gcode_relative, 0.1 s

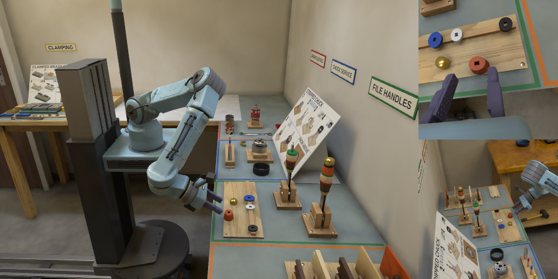R 394 -453 53, 82 1 -58, 2 -100 0, 45. Base. Camera 419 -1148 592, -6 91 -41, 100 6 -2

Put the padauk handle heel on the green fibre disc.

G91 G1 X8.1 Y-0.1 Z-6.9
